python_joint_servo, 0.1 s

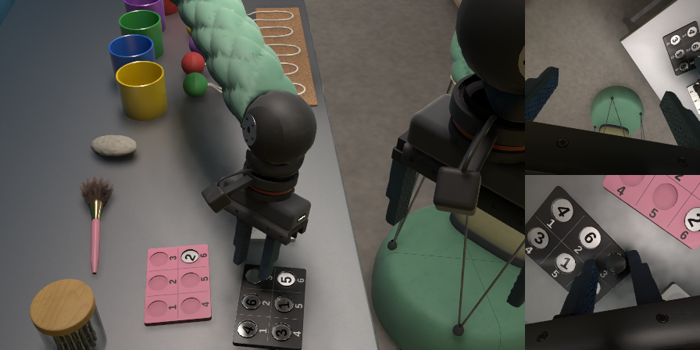R joints 98 29 -100 99 -98 75 -117, 834 -16 895, 26 4 -97, 16 -99 0, 33. L joints 115 42 -99 90 108 -98 47, 832 240 1144, 0 0 -100, 0 -100 0, 110. Torso joints 554. Camera 1169 360 1516, -50 -54 -67, -73 68 0
right.servo_j([1.709, 0.510, -1.751, 1.731, -1.714, 1.312, -2.048])
right.gripper.move(0.033)
left.servo_j([2.011, 0.733, -1.729, 1.564, 1.887, -1.708, 0.828])
left.gripper.move(0.110)
torso.move(0.554)

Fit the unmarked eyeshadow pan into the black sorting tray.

right.servo_j([1.746, 0.521, -1.724, 1.755, -1.678, 1.352, -2.045])
